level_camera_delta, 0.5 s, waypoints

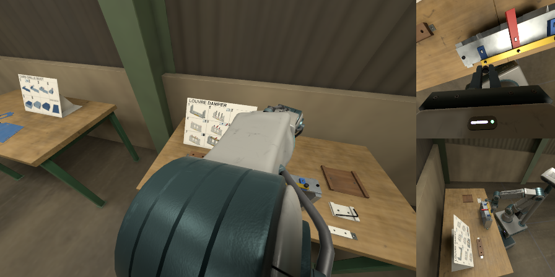R 201 443 299, 0 100 1, 87 0 -50, 13. Base. Camera 679, 0 69 72, 100 0 0

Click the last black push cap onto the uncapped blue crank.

R499518500500500500487 B500500500
